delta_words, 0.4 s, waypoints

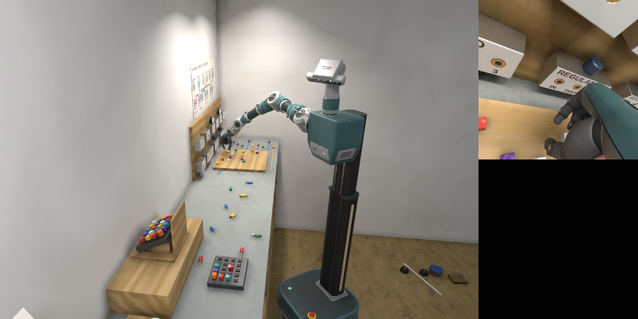R -91 792 2107, 1 100 0, -83 1 55, 12, tips 15 28 124, 15 66 126, 6 43 74, -10 40 66, -21 39 59. Base. Camera 866, 0 39 92, 100 0 0

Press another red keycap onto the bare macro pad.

R up 1 close 1t500500500i500499500m500500500r500500499l500500500 B466447500
